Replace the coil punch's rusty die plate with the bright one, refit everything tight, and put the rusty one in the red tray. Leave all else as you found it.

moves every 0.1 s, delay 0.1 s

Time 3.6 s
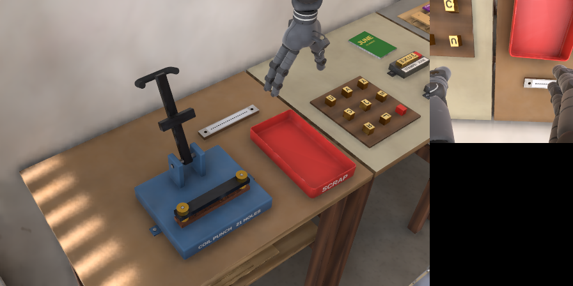C545 R561710526500600500418500442152t500408677i515590678m485590678e666602499

R500498499
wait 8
R499499497t500501500i500499500m500499500
R494498489500502500500t500509500i500491500m500491500
R488498480500504500500t500512500i500488500m500488500
R482497470500506500500t500511500i500489500m500489500
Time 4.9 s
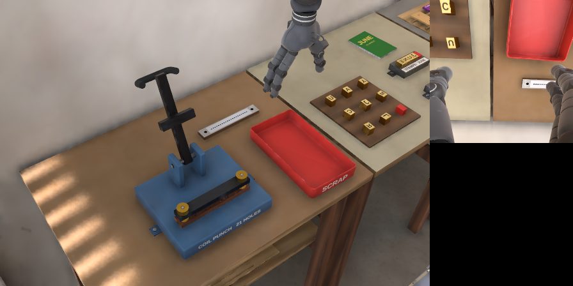C545 R558710522500600500417500445144t500416677i515582679m485582679e664602499

R478497462500508500500t500509499i500490499m500490499e483498499
R477496458500508500500t500507499i500489499m500489499e482497498
R477495458499507500500t500506500i500489500m500489500e481498498
R478496459499507500500t500506500i500488500m500488500e481499498
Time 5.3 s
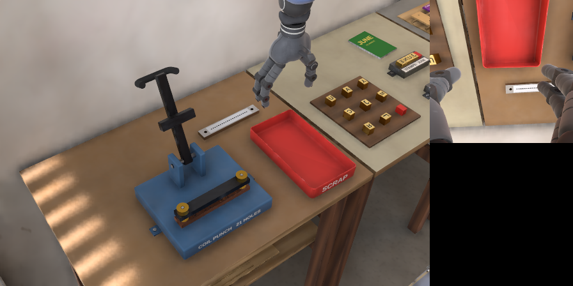C545 R549708506500600501411500455120t500426676i515569678m485569678e657600498

R479496458499507500500t500507500i500488500m500488500e481499498
R478496458499507500500t500508500i500488500m500488500e480499498
R478495458499507500500t500508500i500488500m500488500e478499497
R477496458500507500500t500509500i500488500m500488500e477499496
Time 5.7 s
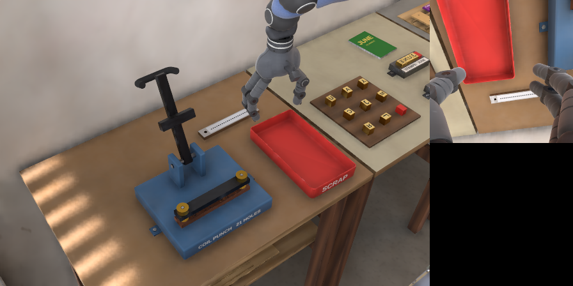C545 R540707488500600500407500465098t500434677i515555678m485555678e647599496

R477496459500508500500t500509500i500488495m500488495e475499496
R476497460499508500500t500509500i500488490m500488490e474500496
R475497460499508500500t500509500i500487483m500487483e472501495
R474498461500509500500t500509500i500489486m500489486e470502494
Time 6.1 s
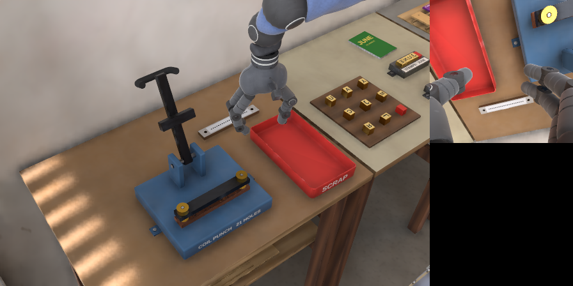C545 R530706471501600500403501476071t500445677i515539669m485539669e635597492

R473498462500510500500t500511493i500490491m500490491e469502493
R472499462500511501500t500512489i500497497m500497497e468502492
R471499462500511501500t500512485i500496500m500496500e467503491
R470500463499511500500t500513487i500498500m500498500e465504490
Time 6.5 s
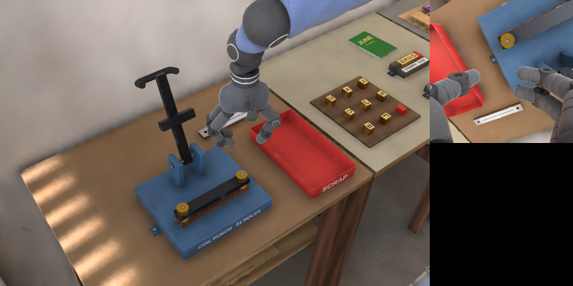C545 R518706455500600501400500492049t500460667i515531660m485531660e620597488

R469500464499511500500t500510492e464505488
R469500465500512500500t500503501i500498499m500498499e464506487
R469500465500513501500t500504502i500492497m500492497e465507486
R469501465500512501500t500499499i500499500m500499500e465507485
